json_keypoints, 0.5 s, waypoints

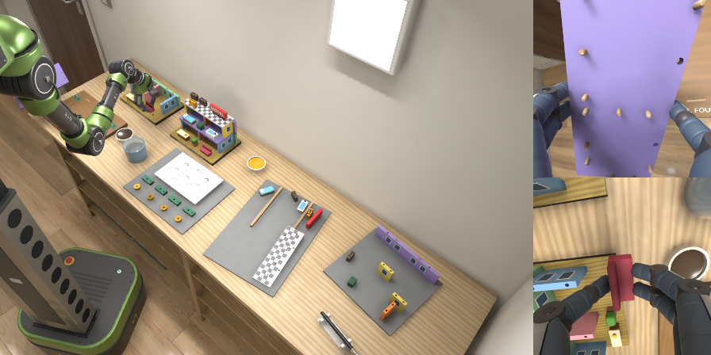R 603 -252 968, 0 0 -100, -85 52 0, 18, tips 0 -18 144, 12 18 146, -12 17 146. L 597 253 992, 52 8 -85, -61 -66 -44, 99, tips 0 57 146, 12 -59 147, -12 -59 147. Base. Camera -730 -1055 2233, 63 13 -76, 21 -98 1
{"right": {"points": [602.8, -252.2, 1088.3, 619.0, -262.3, 968.3, 586.5, -242.5, 968.3], "thumb": [0.0, -17.7, 143.8], "index": [11.5, 17.5, 145.6], "middle": [-11.5, 17.5, 145.6]}, "left": {"points": [534.1, 243.8, 1094.1, 560.8, 213.7, 966.4, 633.2, 292.4, 1018.2], "thumb": [0.0, 57.3, 145.6], "index": [11.5, -58.6, 147.0], "middle": [-11.5, -58.6, 146.8]}, "base": [0.0, 0.0, 0.000]}

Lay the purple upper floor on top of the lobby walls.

{"right": {"points": [645.5, -233.2, 1080.3, 653.4, -236.3, 960.1, 633.5, -224.7, 960.7], "thumb": [0.0, 0.4, 135.9], "index": [11.5, 0.5, 138.6], "middle": [-11.5, 0.6, 138.6]}, "left": {"points": [534.5, 244.7, 1094.0, 565.7, 219.4, 969.5, 629.0, 288.3, 1014.8], "thumb": [0.0, 30.8, 145.6], "index": [11.5, -35.9, 147.9], "middle": [-11.5, -35.9, 147.7]}}
